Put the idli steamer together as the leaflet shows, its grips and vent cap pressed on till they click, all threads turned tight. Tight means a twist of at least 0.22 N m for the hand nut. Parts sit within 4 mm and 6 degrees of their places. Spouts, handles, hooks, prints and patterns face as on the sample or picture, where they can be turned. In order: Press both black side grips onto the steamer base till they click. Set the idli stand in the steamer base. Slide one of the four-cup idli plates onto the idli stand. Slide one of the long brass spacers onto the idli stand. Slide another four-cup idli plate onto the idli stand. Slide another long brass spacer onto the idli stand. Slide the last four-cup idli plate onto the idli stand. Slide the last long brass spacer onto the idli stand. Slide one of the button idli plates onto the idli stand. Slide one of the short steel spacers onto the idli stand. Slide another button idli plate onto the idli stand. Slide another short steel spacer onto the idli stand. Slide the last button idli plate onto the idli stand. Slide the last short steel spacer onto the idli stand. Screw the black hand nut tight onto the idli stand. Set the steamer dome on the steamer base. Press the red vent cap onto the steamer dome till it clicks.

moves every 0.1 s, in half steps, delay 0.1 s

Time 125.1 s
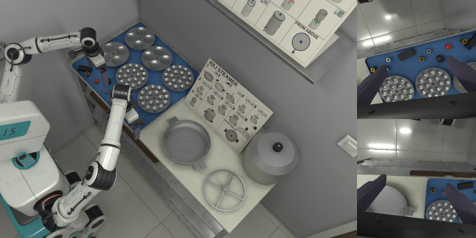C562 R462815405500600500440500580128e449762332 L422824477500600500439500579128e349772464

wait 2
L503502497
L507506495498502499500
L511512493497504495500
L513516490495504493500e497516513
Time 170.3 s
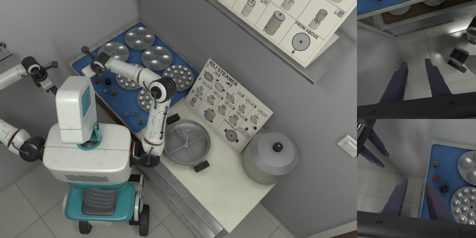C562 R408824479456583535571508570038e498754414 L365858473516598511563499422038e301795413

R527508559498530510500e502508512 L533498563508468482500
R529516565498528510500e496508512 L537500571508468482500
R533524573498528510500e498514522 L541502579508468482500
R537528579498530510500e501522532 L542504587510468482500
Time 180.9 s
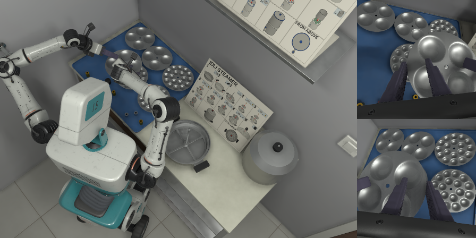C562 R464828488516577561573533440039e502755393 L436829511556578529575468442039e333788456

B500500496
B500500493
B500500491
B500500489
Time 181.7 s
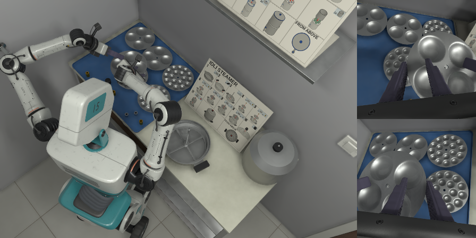C562 R471828486519577560569533436039e503755389 L445829510558578525571468438039e339788462

B500500484
B500500484
B500500484
B500500484
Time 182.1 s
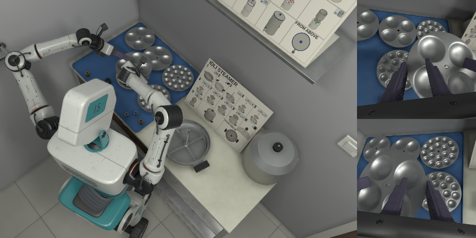C562 R477828484522577559566533433039e504755386 L452829509559578523568468435039e343788465

B500500485
B500500486
B500500488
B500500490
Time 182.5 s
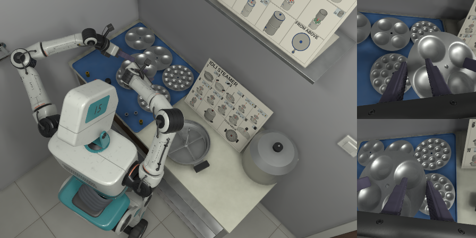C562 R483828481525577558563533429039e505755381 L459829507560578520565468431039e348788469

B500500492
B500500494
B500500496
hold
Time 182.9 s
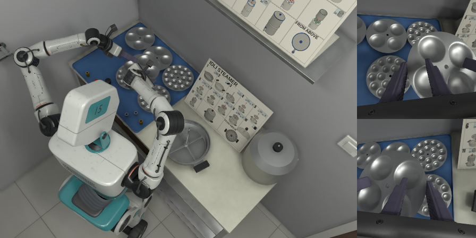C562 R485828480526577558561533428039e506755380 L461829507560578519564468430039e350788471

B500500499
B500500497
B500500494
B500500492
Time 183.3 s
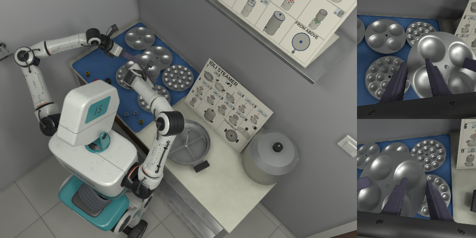C562 R486828479527577557561533428039e506755379 L462829506560578518563468430039e351788471

B500500491
B500500490
B500500488
B500500486
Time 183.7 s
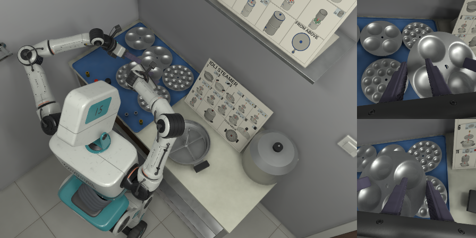C562 R489828478528577557559533426039e506755377 L467829505561578517561468428039e354788473

B500500484
B500500484
B500500484
B500500483
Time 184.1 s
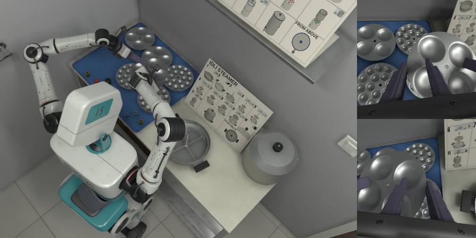C562 R494828474531577555555533423039e507755373 L473829503561578514558468425039e359788476

B500500483
B500500484
B500500484
B500500485
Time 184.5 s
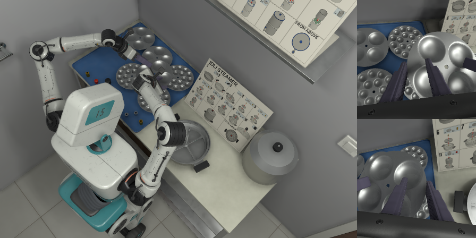C562 R500828471534577554551533421039e507755369 L481829500562578510554468422039e365788480

B500500486
B500500487
B500500489
B500500491
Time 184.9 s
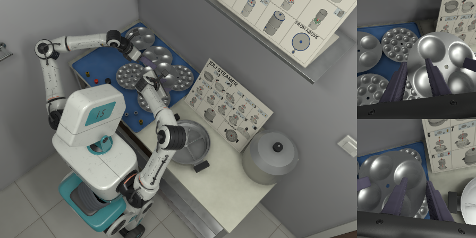C562 R505828467536577552547533418039e507755365 L487829498562578508550468420039e371788483

B500500493
B500500495
B500500497
hold
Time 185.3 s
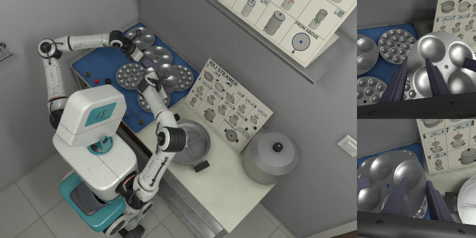C562 R507828466537577551546533417039e507755364 L489829497563578506549468419039e373788484

B500500498
B500500497
B500500495
B500500492
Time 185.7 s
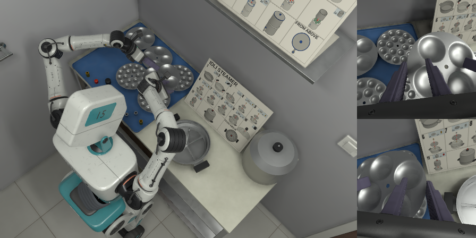C562 R508828465538577551545533417039e507755363 L490829496563578506548468418039e374788484

B500500490
B500500489
B500500488
B500500486
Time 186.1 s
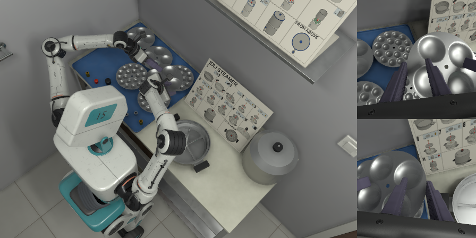C562 R510828463539577550543533416039e507755361 L494829494563578504546468417039e377788485

B500500485
B500500484
B500500483
B500500483
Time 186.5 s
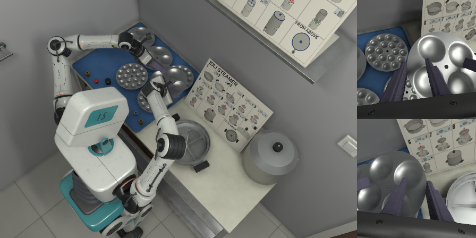C562 R515828458541577548539533414039e507755357 L500829491563578501542468415039e383788487

B500500484
B500500484
B500500484
B500500485
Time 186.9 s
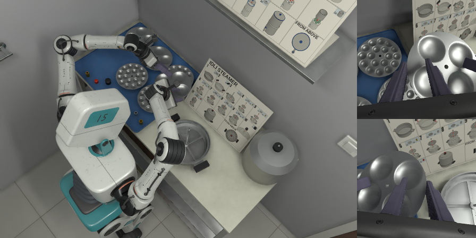C562 R520828453544577546534533412039e506755352 L507829486563578497537468413039e391788490

B500500486
B500500487
B500500489
B500500491
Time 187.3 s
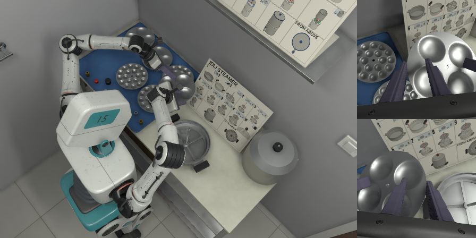C562 R524828449546577544530533410039e506755349 L512829483563578495533468411039e396788491

B500500493
B500500495
B500500497
hold
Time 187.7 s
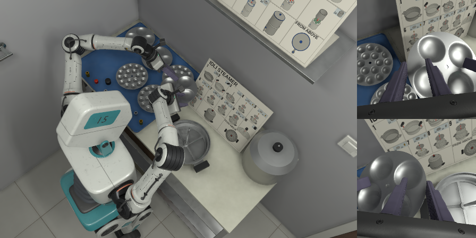C562 R525828448547577543529533410039e505755347 L514829481563578494532468411039e398788492

B500500498
B500500497
B500500495
B500500492
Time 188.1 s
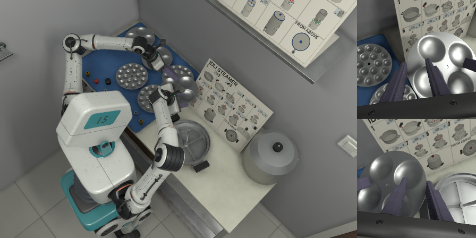C562 R526828447547577543528533410039e505755347 L515829481563578493531468411039e399788492

B500500490
B500500489
B500500488
B500500486
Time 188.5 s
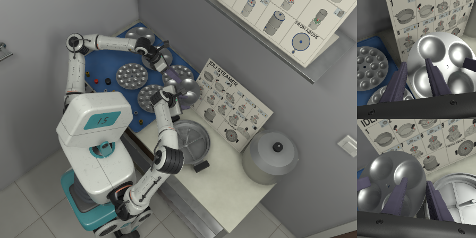C562 R528828444548577541525533409039e505755345 L519829478562578492528468410039e402788493

B500500485
B500500484
B500500483
B500500483
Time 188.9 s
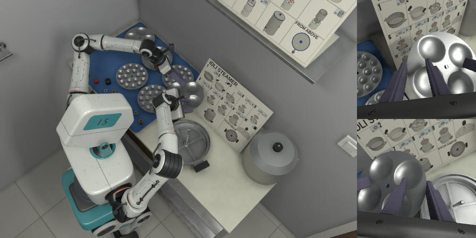C562 R532828439550577539521533408039e504755341 L524829473562578489524468408039e408788493

B500500484
B500500484
B500500484
B500500485
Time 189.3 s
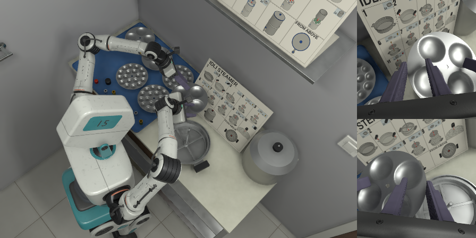C562 R536828433552577536516533407039e503755337 L529829468561578485519468407039e415788494

B500500486
B500500487
B500500489
B500500491
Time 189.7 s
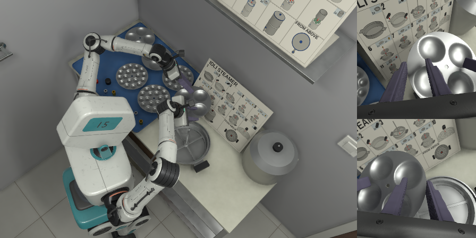C562 R539828428554577534512533406039e501755333 L534829463560578483515468407039e422788495

B500500493
B500500495
B500500497
hold
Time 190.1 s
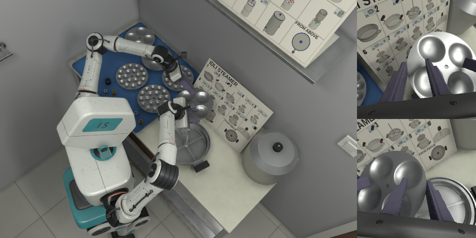C562 R540828426554577533510533406039e501755332 L536829461560578482513468406039e424788495

B500500498
B500500495
B500500493
B500500490
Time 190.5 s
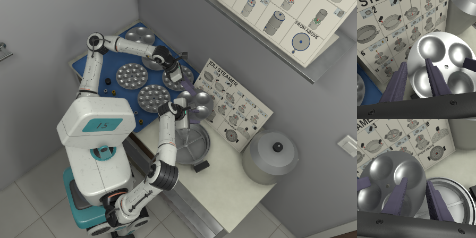C562 R541828425554577532509533406039e500755331 L537829460560578481512468406039e425788495

B500500488
B500500486
B500500485
B500500484
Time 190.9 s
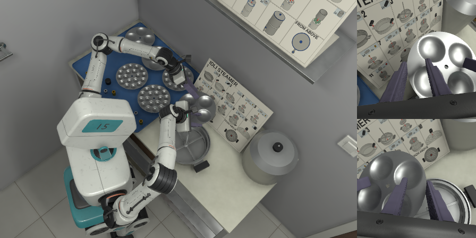C562 R543828420556577530506533406039e499755329 L540829456559578479509468406039e429788495

B500500484
B500500484
B500500485
B500500486
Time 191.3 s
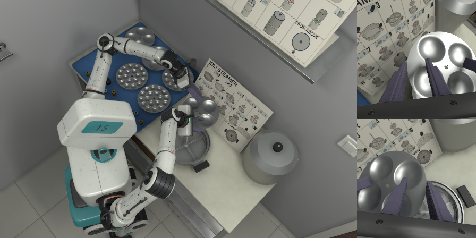C562 R545828415557577527501533406039e497755325 L545829450558578476504468406039e436788494

B500500488
B500500490
B500500492
B500500495
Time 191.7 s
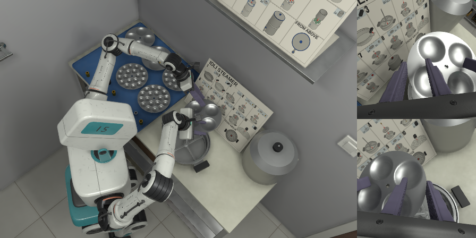C562 R547828410558577525498533406039e496755322 L548829446557578474501468405039e441788494

hold
B494500500
B482500500
B468500500
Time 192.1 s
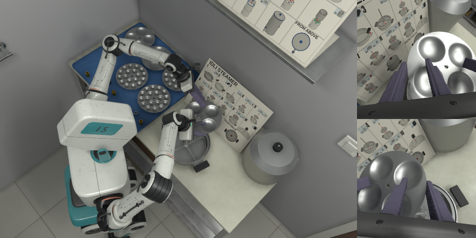C562 R545829409558578525497533406039e492755321 L546829444557578473500467405039e439788493

B455500500
B447500500
B443500499
B442500499
